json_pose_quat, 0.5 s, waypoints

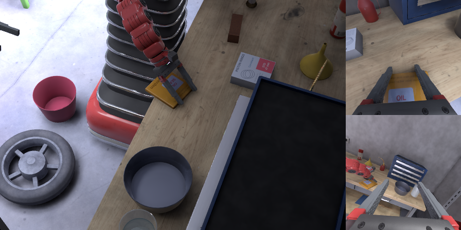R 644 -68 362, -2 100 -9, 95 5 32, 80. L 403 372 22, 22 69 -69, 95 -30 0, 61. Camera 1332 678 1383, -51 -20 -84, -37 93 1
{"right": {"position": [0.644, -0.068, 0.362], "rotation": [0.400, -0.425, -0.603, -0.543], "gripper": 0.080}, "left": {"position": [0.403, 0.372, 0.022], "rotation": [0.232, -0.743, -0.543, -0.317], "gripper": 0.061}}

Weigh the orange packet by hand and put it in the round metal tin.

{"right": {"rotation": [0.399, -0.425, -0.604, -0.544]}, "left": {"position": [0.396, 0.350, 0.020], "rotation": [0.229, -0.745, -0.542, -0.315]}}
